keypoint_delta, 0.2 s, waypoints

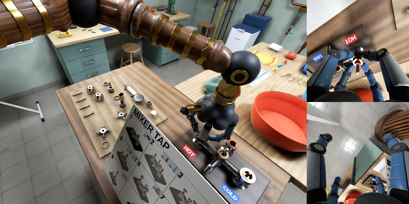R 298 246 -368, 0 100 0, -41 0 91, 195, tips 0 -110 179, 109 0 179, 0 109 179, -109 0 179. L 212 463 297, 0 100 0, -82 0 57, 39, tips 0 30 179, 29 0 179, 0 -29 179, -29 0 179. Base. Camera 569, 3 71 70, 100 -4 0

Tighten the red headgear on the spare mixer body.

R500500500500500500500500500m500500500 L500500500508500494491500504t500495500i495500500m500505500r505500500 B500500500
